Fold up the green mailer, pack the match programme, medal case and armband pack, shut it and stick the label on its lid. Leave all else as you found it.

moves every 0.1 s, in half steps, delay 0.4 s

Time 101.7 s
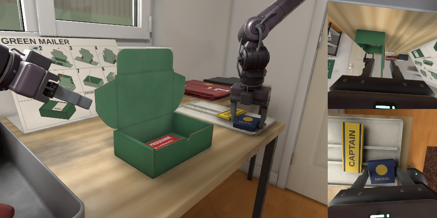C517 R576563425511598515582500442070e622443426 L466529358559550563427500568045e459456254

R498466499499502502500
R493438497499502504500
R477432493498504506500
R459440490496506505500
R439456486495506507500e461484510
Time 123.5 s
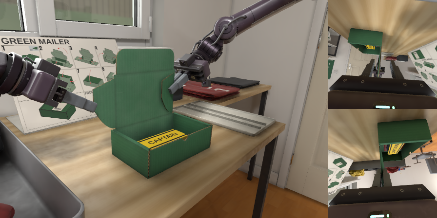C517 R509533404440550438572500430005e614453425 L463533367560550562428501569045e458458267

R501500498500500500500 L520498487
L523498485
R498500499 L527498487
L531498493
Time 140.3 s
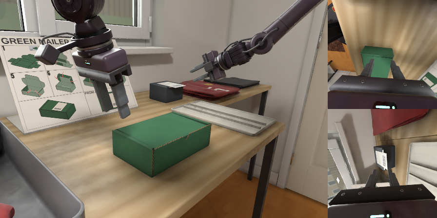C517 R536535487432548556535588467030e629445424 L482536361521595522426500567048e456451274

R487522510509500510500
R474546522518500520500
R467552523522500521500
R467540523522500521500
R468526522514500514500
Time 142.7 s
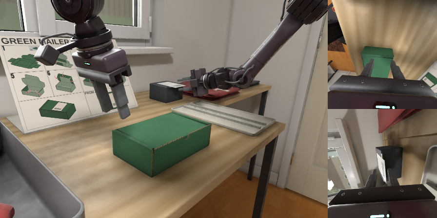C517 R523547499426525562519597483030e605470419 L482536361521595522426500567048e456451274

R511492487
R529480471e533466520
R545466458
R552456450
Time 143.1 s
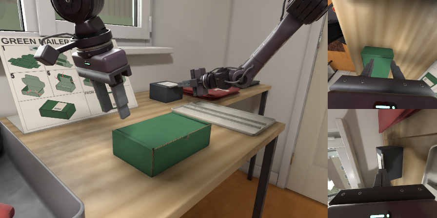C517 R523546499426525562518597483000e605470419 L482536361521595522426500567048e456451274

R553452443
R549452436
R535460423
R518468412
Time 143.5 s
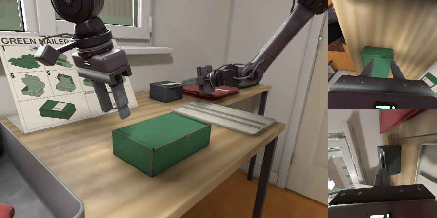C517 R531541491426526562519597482000e617460423 L482536361521595522426500567048e456451274

R500478403
R489484399
R484488395
R482490394
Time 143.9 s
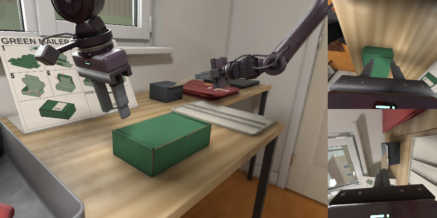C517 R539532475426526562519597482000e631451422 L482536361521595522426500567048e456451274

R482492394
R483490396
R483490396
R484492395e484552485
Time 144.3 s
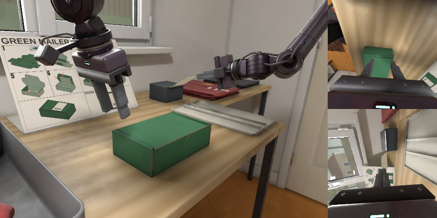C517 R536530452426526562519597482000e633453421 L482536361521595522426500567048e456451274

R479494395e492568471
R476496398e490578461
R472500398e486582454
R466504401e485586440
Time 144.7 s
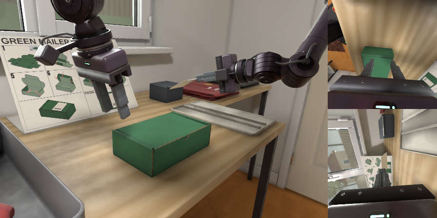C517 R532528429426526562519597482000e629461419 L482536361521595522426500567048e456451274

R462506401e486586428
R462508401e486584417
R462508401e488578407
R461508403e489568397
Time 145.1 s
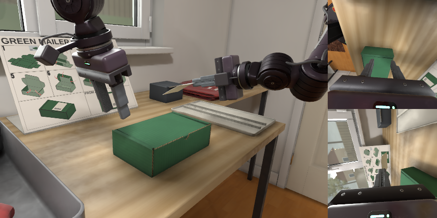C517 R526528407426526562519597482000e627480408 L482536361521595522426500567048e456451274

R472506424e493546415
R488504465e498518462
R499500493
hold
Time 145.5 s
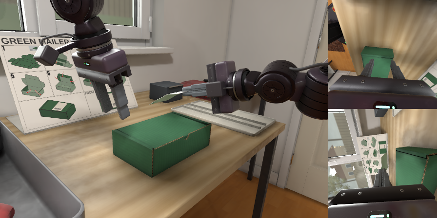C517 R517530385426526562519597482000e623497386 L482536361521595523426500567048e456451274

hold
hold
hold
R504500500
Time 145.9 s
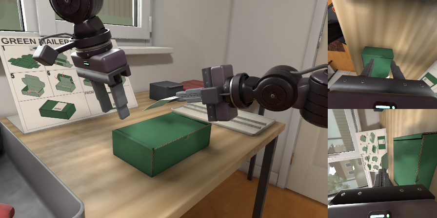C517 R515530381426526562519597482000e623500381 L482536361521595523426500567048e456451275

hold
hold
hold
R504526500e513504484
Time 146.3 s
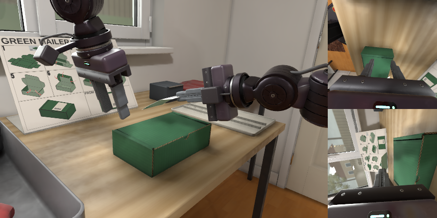C517 R515530381426526562519597482000e623500381 L482536361521595523426500567048e456451275

R506550496e522508466
R510552491e520508461
R513542490e518506464 L507498505499500502500
R513534490e517504468 L526504527494500509500
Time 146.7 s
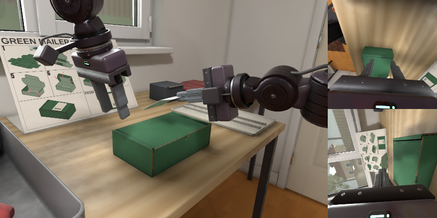C517 R515533381426526562519597482000e624500380 L482536361521595523426500567048e456451275

R513530490e509502478 L547510551489500513500
R511526494 L559512562485500516500
R508520497 L560510565484500517500
L559510562485500516500e547490624
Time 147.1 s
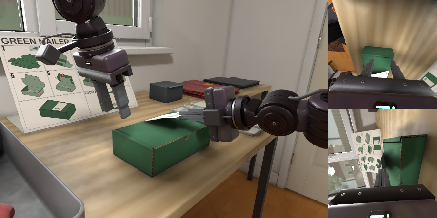C517 R517543379426525562519597483000e628501371 L484536363519596521426500567048e456452279

L557512557485500516500e557482617
L549518550488500515500e561490600
L541526542491500512500
L531536532495500507500
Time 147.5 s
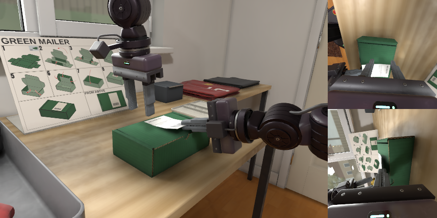C517 R519548378426525562518597482000e628502369 L497539377507599509426499568048e464452305

R501500498 L522542521499500504500
L511536511
L504528501
L499516497
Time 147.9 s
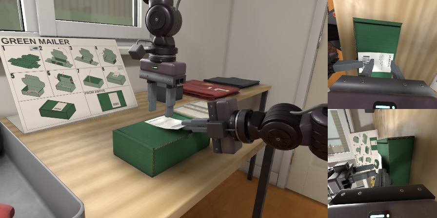C517 R519547378426526562518597482000e629502369 L506546387499600502426498568048e478453323

L499514497
hold
L499514497501500503500
hold
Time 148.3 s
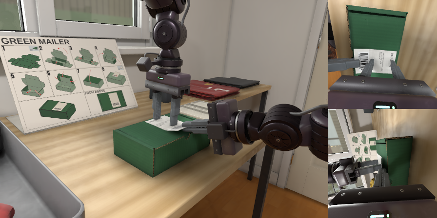C517 R519548378426527562520596482000e629502369 L508550389499600501426498568048e481455325

hold
R499492497501500503512
hold
hold
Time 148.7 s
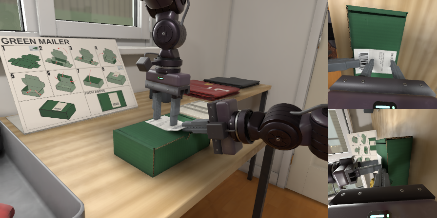C517 R519548378426527562520596481000e629502369 L508550389499600500427499568048e481455326

hold
R500496496
R500502494502498501500
R505500493
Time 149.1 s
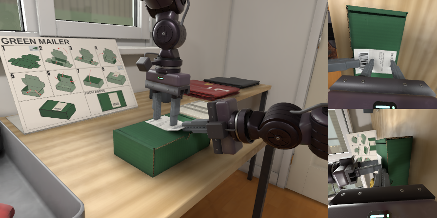C517 R519548378426527562520596481004e629502370 L508550389499600501427499568048e481455326

R521496491
R537490487e533488492
R555480492e553478491
R560474500
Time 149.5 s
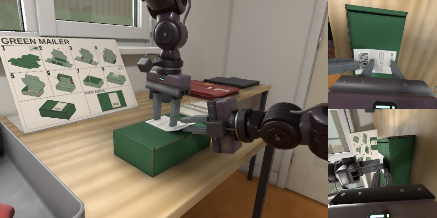C517 R519547378426526562518597482012e629502370 L508551389497600502426497568047e481455325

R539482505
hold
hold
hold
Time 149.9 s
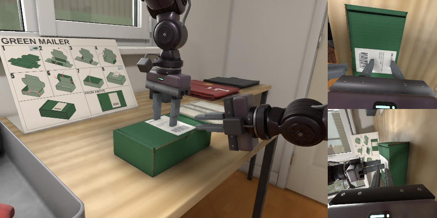C517 R530543376426526562519597482012e639497369 L508551389497600502426497568047e481455325

hold
hold
hold
R498500499
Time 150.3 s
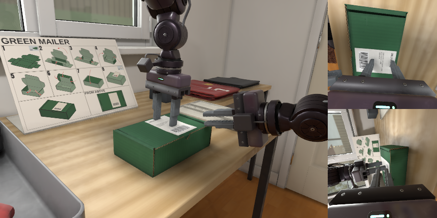C517 R531542377426526562519597482012e640497370 L508551389497600502426497568047e481455325

hold
R500500500
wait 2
R523480524500500500540 L501500496
R547460549500500500540 L502490494
R556454559500500500540 L515490484
R557454557500500500540 L527496476
R556454554502500501540 L519508480
R554454554502500501540 L504518489
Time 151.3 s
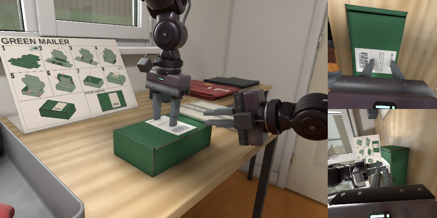C517 R534540381426526562519597482012e645492375 L507550389498600502426497568048e481455325

R552454557500500500537 L500514496
R552456559 L499510497
R552456559 L499500497
R550458554 L500490494
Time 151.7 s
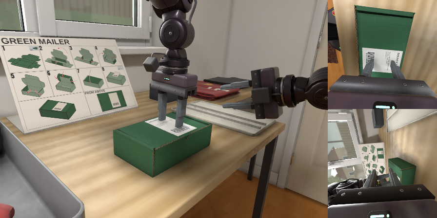C517 R547530394425526561519597482050e655477388 L511551386498600502426497568048e480456324

R531472532 L511490483
L523496475
R502496494502502501500 L519508480
L506518491
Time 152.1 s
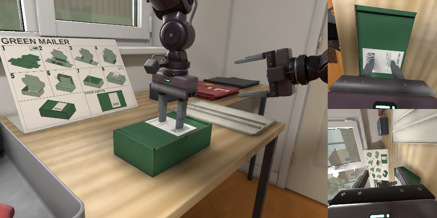C517 R559520407425526561519596482080e659457400 L511551386498600502426497568048e480456324

L501514498
R498502499 L501510498
R497502501 L501496498
L497476497e491472505
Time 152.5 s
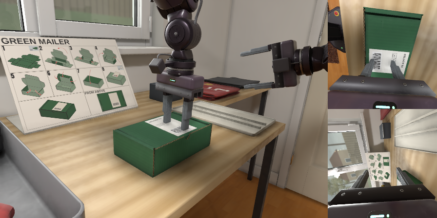C517 R562517410426526562519597482080e659455401 L515551382498600502426497568048e479457322

L485444483501500498500e471436497
L474426464e455426478
L462430448504500495500e443444449
L455442441506500491500
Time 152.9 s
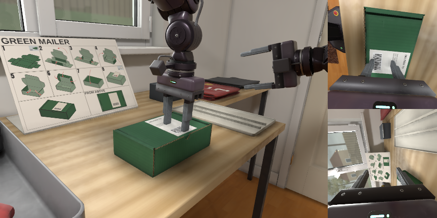C517 R561518410426526562519597482080e659455401 L515550382498600502426497568048e478455323

L449456434506500490500
L444466430508500490500
L443470428508500490500
L443468426508500490500
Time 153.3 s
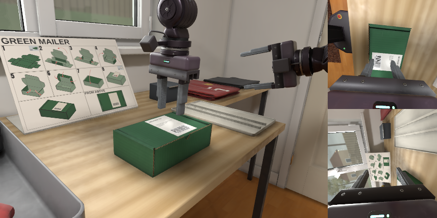C517 R562518410426526562519597482080e659455401 L509537376499600503426497568048e470444317

L442468425509500488500e476482376
L442470425509500488500e487480374
L443470426508502490500e499480377
L447470432508502490500
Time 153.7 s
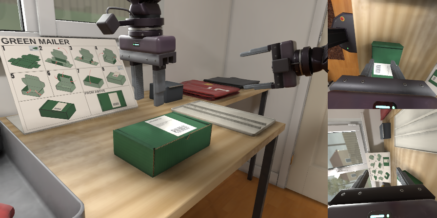C517 R561518410426526562519597482080e659455401 L495528359508599510426499567048e455439286

L468482457505500493500
hold
hold
hold
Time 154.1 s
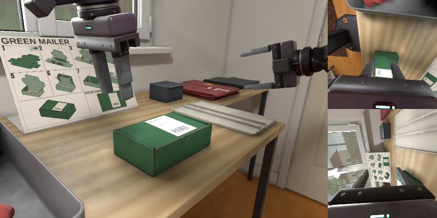C517 R561518410426526562519597482080e659455401 L482521343516597517427500568048e454435259

hold
hold
R502498494 L501498496
L500498496
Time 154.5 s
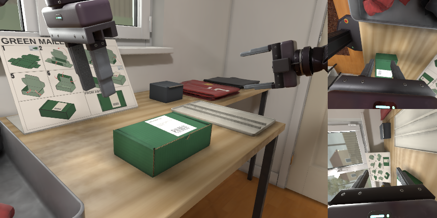C517 R561518410426526562519597482080e659455401 L479520340518597519427500568048e455435257

hold
hold
hold
hold
